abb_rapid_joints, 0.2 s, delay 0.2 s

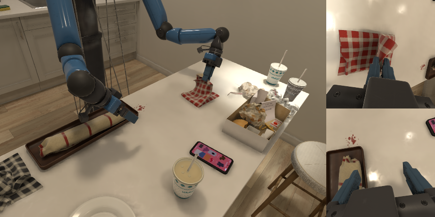R joints 22 26 82 41 -113 -98, 566 -266 1046, 7 62 -78, 100 -1 8, 94. L joints 14 26 81 30 -103 -15, 602 230 1023, 14 -47 -87, -19 -88 44, 10. Torso joints 808. Base. Camera 1044 -637 1560, -49 61 -63, 73 68 9
T_ROB_R: MoveAbsJ [21.8,25.8,81.5,40.6,-112.7,-98.3], vmax, fine, tool0;
T_ROB_R: g_MoveTo 93.9;
T_ROB_L: MoveAbsJ [13.5,25.6,81.3,30.0,-103.1,-14.5], vmax, fine, tool0;
T_ROB_L: g_MoveTo 9.8;
Set_torso [808.3];
Set_base [0.0,0.0,0.0];

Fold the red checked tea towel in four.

T_ROB_L: MoveAbsJ [18.7,31.1,64.2,34.3,-100.7,-21.7], vmax, fine, tool0;
T_ROB_L: g_MoveTo 5.9;
Set_base [0.0,-0.1,0.0];
